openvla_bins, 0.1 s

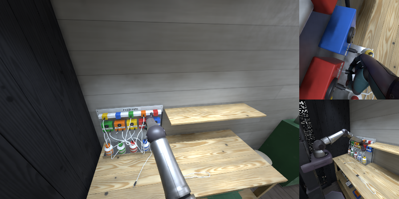R -38 319 1056, -63 41 65, 76 51 41, 1, tips 14 35 106, 19 57 107, 7 45 62, -10 44 55, -22 42 50. Base. Camera 1011, 0 -88 -47

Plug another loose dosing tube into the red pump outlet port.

128 128 127 128 128 128 0 127 125 130 127 130 131 128 128 128 128 128 128 128 128 128 128 128 128
